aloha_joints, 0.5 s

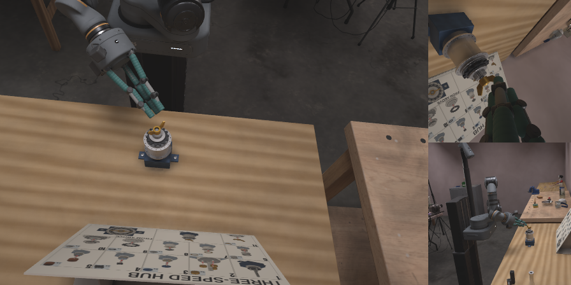R joints -47 120 25 141 30 81 -14, 412 75 178, 58 65 -49, -76 65 -5, 18. Torso joints 776. Base. Camera 868 162 795, -52 9 -85, -3 99 12
[-0.825, 2.096, 0.435, 2.460, 0.529, 1.422, -0.242, 0.14, 0.776, 0.000, 0.000, 0.000]

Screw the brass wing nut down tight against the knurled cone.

[-0.887, 1.850, 0.111, 2.383, 0.480, 1.199, 0.372, 0.09, 0.776, 0.000, 0.000, 0.000]
